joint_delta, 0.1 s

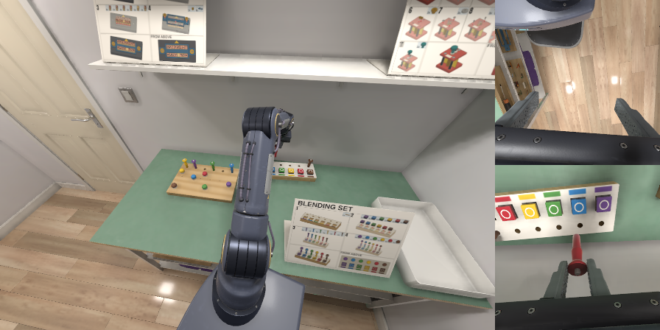R joints 70 31 -25 66 22 47 -25, 132 -810 1016, 10 -32 -94, 95 31 0, 26. L joints -7 -8 7 127 -20 67 23, 278 208 1109, 0 0 -100, 0 100 0, 110. Torso joints 590. Base. Head -67 46. Camera 2 -76 1606, 27 -64 -72, -92 -39 0

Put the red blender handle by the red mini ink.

R594540529430546535432490 L500500500500499500501500 E500500
